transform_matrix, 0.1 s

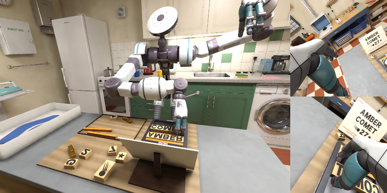R 604 197 860, 2 -1 -100, 100 -1 2, 47, tips 22 24 153, 30 91 155, 6 91 154. L 535 450 1346, 0 0 -100, -100 0 0, 119, tips 21 14 152, 30 -130 154, 6 -130 154. Base. Camera 1287 231 1288, -90 -31 -32, -31 95 -5
right matrix: 0.005 1.000 0.023 0.604 1.000 -0.005 -0.007 0.197 -0.007 0.023 -1.000 0.860; gripper: 0.047; thumb: 0.022 0.024 0.153; index: 0.030 0.091 0.155; middle: 0.006 0.091 0.154
left matrix: 0.000 -1.000 -0.003 0.535 -1.000 0.000 0.001 0.450 -0.001 0.003 -1.000 1.346; gripper: 0.119; thumb: 0.021 0.014 0.152; index: 0.030 -0.130 0.154; middle: 0.006 -0.130 0.154
base: 0.000 0.000 0.000

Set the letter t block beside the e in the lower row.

right matrix: 0.005 1.000 0.023 0.604 1.000 -0.005 -0.007 0.197 -0.007 0.024 -1.000 0.860; gripper: 0.053; thumb: 0.022 0.021 0.153; index: 0.030 0.095 0.155; middle: 0.006 0.095 0.154
